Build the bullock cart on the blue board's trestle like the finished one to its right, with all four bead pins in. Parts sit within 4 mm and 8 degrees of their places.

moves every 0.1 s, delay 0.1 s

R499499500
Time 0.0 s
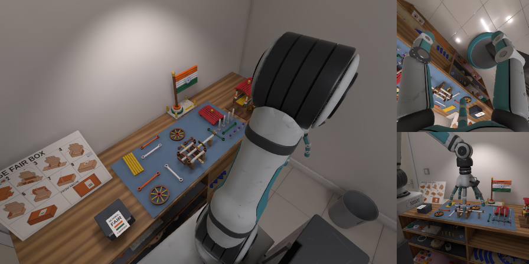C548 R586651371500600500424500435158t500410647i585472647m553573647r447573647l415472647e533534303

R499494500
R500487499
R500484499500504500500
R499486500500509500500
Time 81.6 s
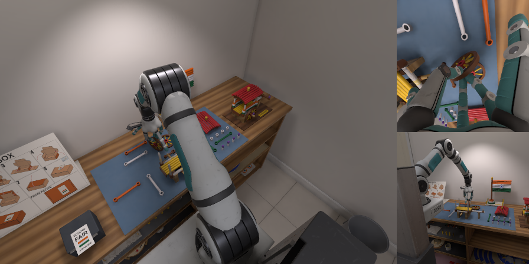C548 R441691412500600500549500587009t500488647i606466634m506510647r493511646l394466635e482566343

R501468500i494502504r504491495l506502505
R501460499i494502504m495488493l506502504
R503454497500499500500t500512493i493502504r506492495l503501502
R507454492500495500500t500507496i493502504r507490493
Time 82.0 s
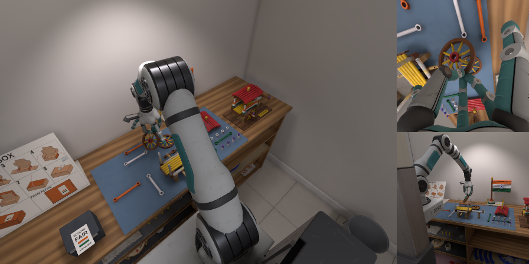C548 R441676412500600500548500587005t500493644i599468640m506510647r493511646l401468640e484560339

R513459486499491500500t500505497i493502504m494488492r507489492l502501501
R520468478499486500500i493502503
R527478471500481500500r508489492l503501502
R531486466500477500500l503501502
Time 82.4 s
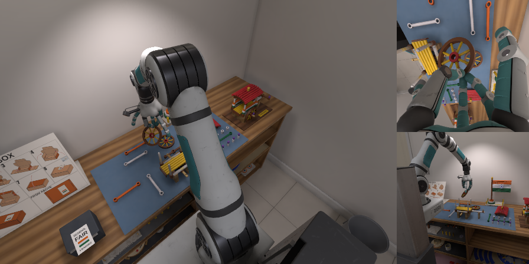C548 R450659403500600500529500596005t500493644i590471644m506509647r493510646l403469642e493546325

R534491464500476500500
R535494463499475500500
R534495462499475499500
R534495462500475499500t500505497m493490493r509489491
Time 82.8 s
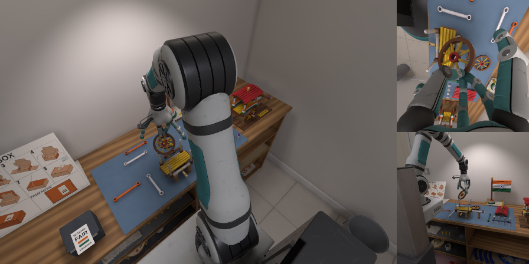C548 R463657389499600500495500600005t500493644i589471645m506509647r494510646l406470643e500538315

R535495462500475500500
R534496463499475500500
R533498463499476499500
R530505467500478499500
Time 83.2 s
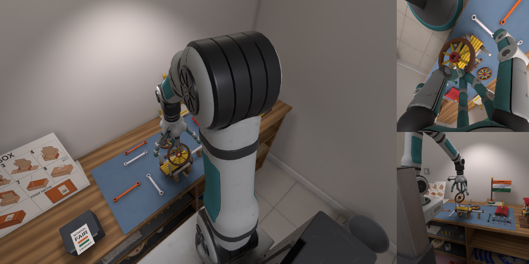C548 R478655373499600500458499591005t500492644i589471645m506509647r494510646l406470643e510532300

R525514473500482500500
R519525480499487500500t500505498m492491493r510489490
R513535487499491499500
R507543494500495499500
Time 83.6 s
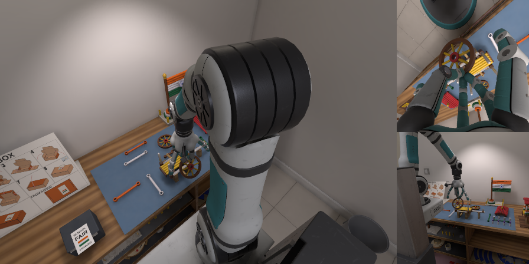C548 R488664362499600500437499578005t500491645i589471645m506509646r494510646l406470643e514531292

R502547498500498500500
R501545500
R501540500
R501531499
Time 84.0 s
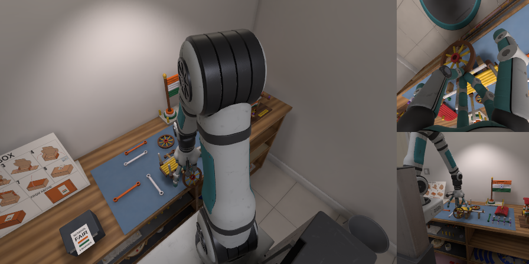C548 R489684361500600500435500576005t500491646i589471645m506509646r494510645l406470643e508534308

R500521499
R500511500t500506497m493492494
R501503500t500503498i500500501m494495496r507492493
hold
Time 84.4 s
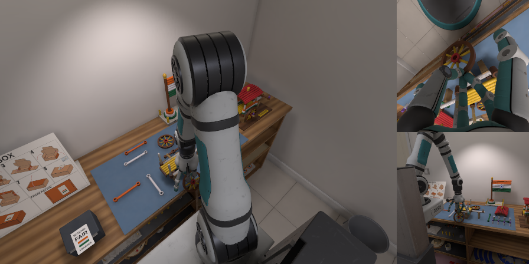C548 R489692361500600500435500576005t500490646i589471645m506509646r494510645l406470643e505539318

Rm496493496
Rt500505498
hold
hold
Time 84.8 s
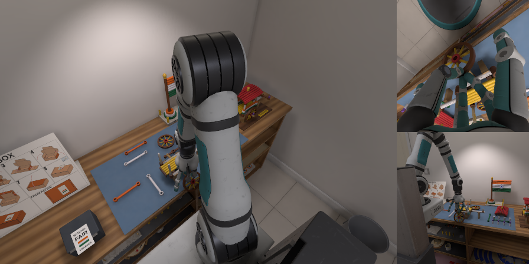C548 R489692361500600500435500576006t500489646i589471646m506508646r494509645l406470643e505539318

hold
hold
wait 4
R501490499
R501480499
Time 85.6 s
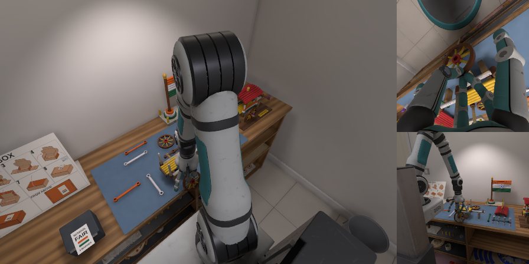C548 R489692361500600500435500576006t500489647i589471646m506508646r494509645l406470643e505539318

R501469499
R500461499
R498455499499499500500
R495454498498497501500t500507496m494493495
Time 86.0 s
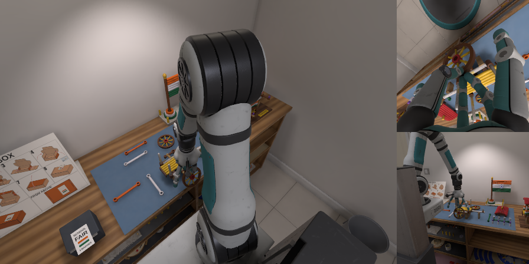C548 R489679361500600501435499576006t500489647i589471646m506508646r494509645l406470643e509534305

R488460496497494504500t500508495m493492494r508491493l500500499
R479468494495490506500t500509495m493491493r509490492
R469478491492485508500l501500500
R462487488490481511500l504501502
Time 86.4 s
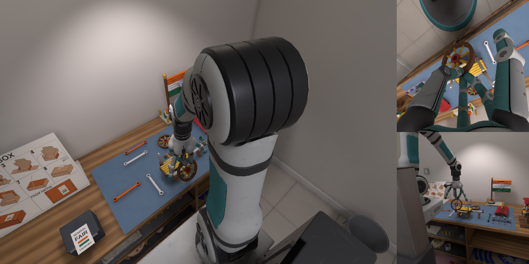C548 R481661358494600494426499567005t500490646i589471646m506508646r494510645l406470643e513531292

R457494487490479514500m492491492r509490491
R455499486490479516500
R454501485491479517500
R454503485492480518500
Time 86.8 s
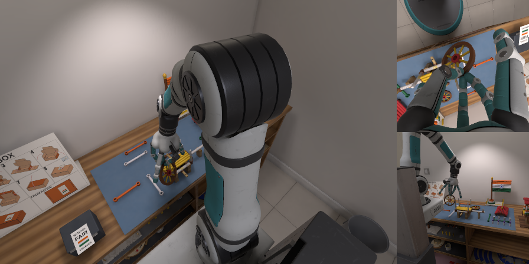C548 R464658352480595477411492545005t500490646i589471646m506508646r494510645l410471645e510532297

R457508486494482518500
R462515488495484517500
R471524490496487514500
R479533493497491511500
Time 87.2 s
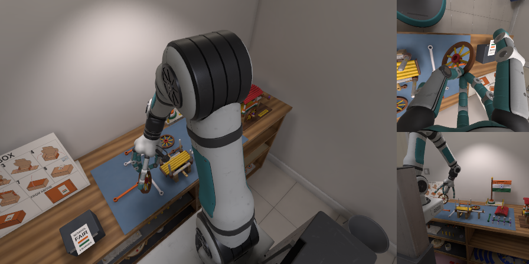C548 R444661345466585461406472520005t500490646i589471646m506508646r494510645l410471645e502535308

R489542496498495507500t500507496r510490491l501500500
R496547498499498503500
R500545499
R502538499
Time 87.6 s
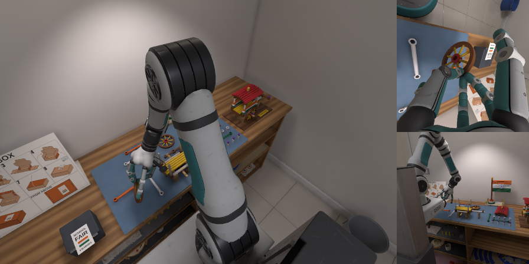C548 R438678343461580454408463512005t500490646i589471646m506508646r494510645l411471645e492544323

R502528499
R501518500
R501508500t500506497m492492493r509491492
Rt500504498m493493495r507493494
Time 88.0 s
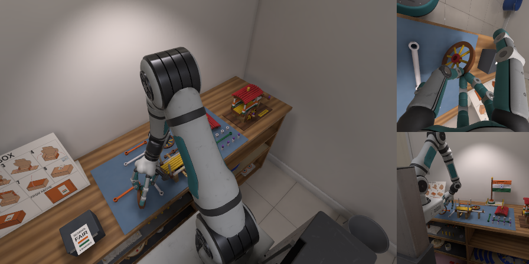C548 R438692343461580454408463512005t500490646i589471646m506508646r494510645l411471645e487552331

hold
Rm493493494
Rm495494496
hold
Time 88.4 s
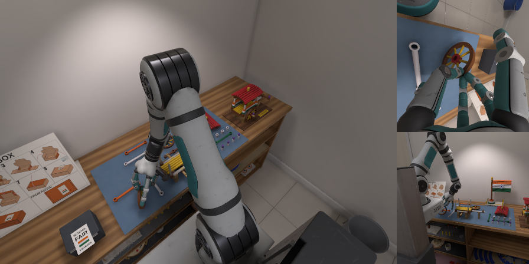C548 R438692343461580454408463512006t500489646i589471646m506508646r494510645l411471645e487552331

R501500500500500501500
R502502499501501503500
R503503499501502504500t500504498m497496497r505494496
R503502500500502503500t500501500m499499499r502498499
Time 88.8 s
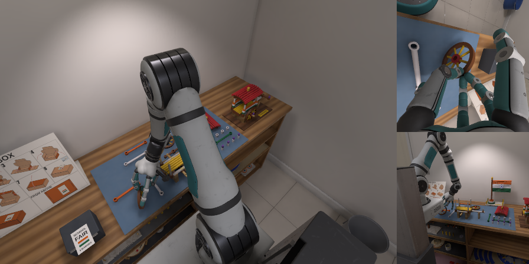C548 R438693343459580455409461513006t500489646i589471646m506508646r494510645l411471645e487552332

Rt500499500m500501500r500501500
hold
Rt500499500m500501500r499501500
Rt500498500m501501500
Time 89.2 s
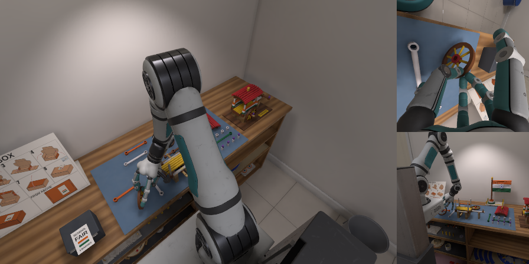C548 R438694343457578456410458514008t500489646i589471646m507509647r493511646l411471645e488553333

Rt500496500m502502500r498502500
Rt500493500i510497495m504506500r496506500l490497495
Rt500492500i516495490m505507500r495507501l487496492
Ri516495489r496505501l487496492
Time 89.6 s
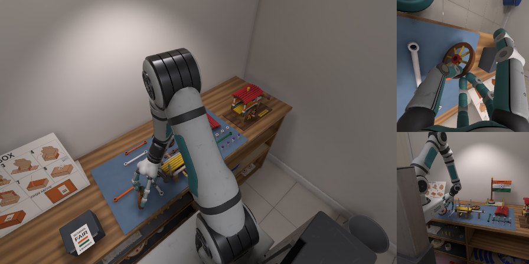C548 R438694343457578456410459514018t500483646i594469643m510513647r490514646l406469643e488553333

Ri514496490r498502501l488496491
Ri509497492l491497493
Ri506498495l493498495
Rl496499497
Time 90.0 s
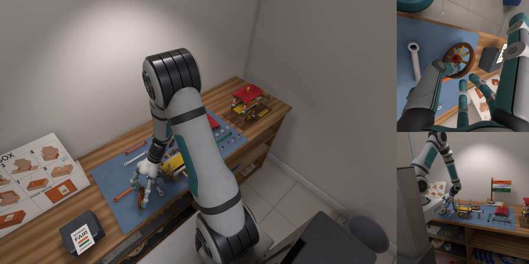C548 R438694343457578456410459514027t500479646i609465632m513517647r487518647l394465634e488553333

Rl496499497
hold
R500500499501500500500
R499499498505499496500
R499499496510497491500
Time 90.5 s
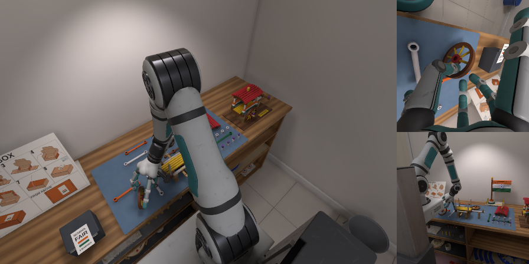C548 R438694343457579456410459514027t500479646i612464630m513517647r487518647l387464629e488552333

R498498494516495486500
R497498492519495483500
R497498491519495484500
R498499491517496486500
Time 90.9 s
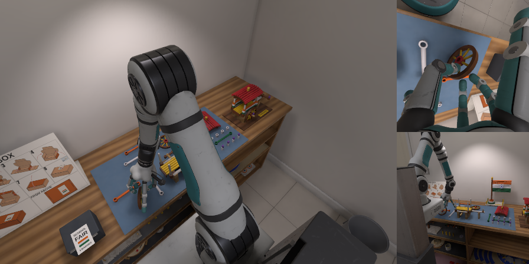C548 R437694341476593473403475501027t500479646i612464630m513517647r487518647l387464629e485546321

R498500491515496488500i500500499
R499500491513496489500
R500499493511498491500t500502500m498497500r502498500
R501498497506499495500t500504500m496496500r503496500
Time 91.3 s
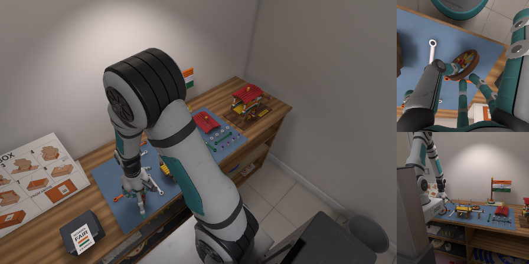C548 R437694338495600495401495491027t500479646i612464630m513517647r487518647l387464629e480543310

R502498499t500504500m496496500r503496500
R502498501t500505500m496495499r503495499
R502498500t500504500m497495499r503495499
R501498500t500504500m497495500r503496500
